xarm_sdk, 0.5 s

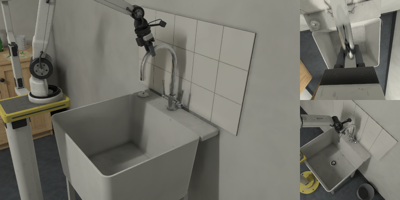R 548 -152 633, 34 -12 -93, -7 -99 10, 23. Camera -212 -1143 1004, 55 71 -43, 80 -60 3
arm.set_servo_cartesian([547.8, -151.6, 633.4, 173.7, -20.3, -2.0])
arm.set_gripper_position(287)

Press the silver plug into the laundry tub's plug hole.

arm.set_servo_cartesian([547.8, -151.3, 633.5, 173.7, -19.8, -1.5])
arm.set_gripper_position(799)
